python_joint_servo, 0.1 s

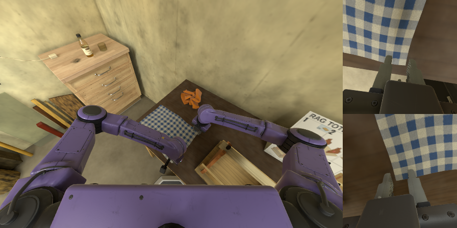R joints 62 49 93 109 -88 -90 -48, 443 -163 38, 4 4 -100, 68 73 5, 30. L joints 75 16 69 119 -88 -95 95, 274 -5 38, 4 4 -100, -68 -73 -6, 30. Torso joints 826. Base. Head 0 56. Camera 121 0 709, 56 0 -83, 1 -100 0
right.servo_j([1.084, 0.856, 1.616, 1.901, -1.528, -1.578, -0.846])
right.gripper.move(0.030)
left.servo_j([1.311, 0.281, 1.210, 2.076, -1.534, -1.656, 1.653])
left.gripper.move(0.030)
torso.move(0.826)
base.move(0.000, 0.000, 0.000)
head.move(0.006, 0.979)

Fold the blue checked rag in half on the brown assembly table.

right.servo_j([1.051, 0.836, 1.598, 1.859, -1.585, -1.524, -0.874])
left.servo_j([1.261, 0.276, 1.186, 2.034, -1.600, -1.627, 1.628])
base.move(0.000, 0.000, -0.001)
